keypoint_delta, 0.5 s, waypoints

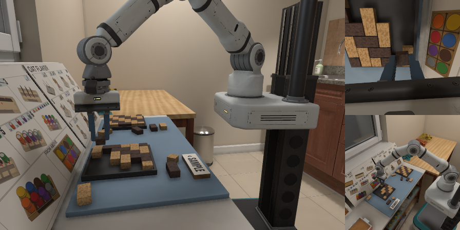R -197 200 586, 0 100 0, -96 0 -28, 24. Camera 278, 0 23 97, 100 -1 0

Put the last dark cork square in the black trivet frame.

R494515472476500491522500508
